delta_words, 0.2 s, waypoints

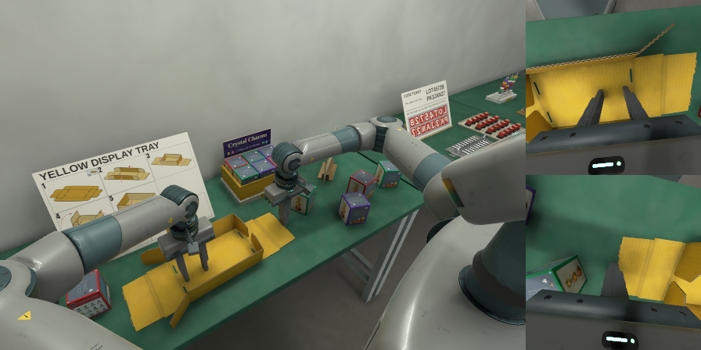R 71 691 643, 1 100 1, -82 1 -57, 0. L -188 688 452, 0 100 0, -81 0 -58, 46. Base. Camera 1503, 0 61 79, 100 0 0

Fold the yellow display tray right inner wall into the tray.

R left 6 up 10 near 3 tipleft 1 L right 1 down 12 away 1 tipaway 0 B500500500
